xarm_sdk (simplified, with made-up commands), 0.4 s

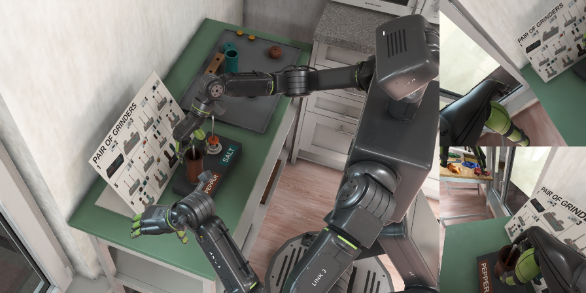R 534 61 926, -27 26 -93, 70 71 0, 41, tips 15 5 125, 15 78 126, 6 44 63, -10 42 56, -22 41 51. L 475 369 1024, 0 0 -100, -100 0 0, 96, tips 15 12 123, 21 -106 124, 4 -106 125, -13 -107 122, -28 -104 102. Base. Camera 135 848 2085, 23 -58 -78, -93 -36 0
right.set_servo_cartesian([534.4, 60.5, 925.7, -179.9, -21.9, 135.4])
right.set_gripper_position(363)
right.move_thumb(14.7, 5.1, 124.5)
right.move_index(14.8, 77.8, 125.5)
right.move_middle(6.5, 44.4, 63.1)
right.move_ring(-9.6, 42.2, 56.0)
right.move_little(-21.6, 41.2, 51.3)
left.set_servo_cartesian([475.0, 369.3, 1024.5, 179.9, -0.1, -90.0])
left.set_gripper_position(850)
left.move_thumb(15.0, 12.0, 123.1)
left.move_index(21.1, -105.6, 124.2)
left.move_middle(4.0, -106.2, 125.3)
left.move_ring(-12.6, -106.9, 121.5)
left.move_little(-28.1, -104.4, 102.2)
base.move(0.0, 0.0, 0.0)

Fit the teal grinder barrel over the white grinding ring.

right.set_servo_cartesian([535.9, 49.1, 973.9, -179.8, -21.9, 133.6])
right.set_gripper_position(441)
right.move_thumb(14.6, 2.2, 124.6)
right.move_index(14.9, 91.7, 125.4)
right.move_middle(6.5, 43.4, 73.4)
right.move_ring(-9.6, 40.9, 63.1)
right.move_little(-21.6, 39.2, 57.9)
left.set_servo_cartesian([475.2, 369.4, 1024.3, 179.9, 0.0, -90.0])
base.move(0.0, 0.1, 0.0)
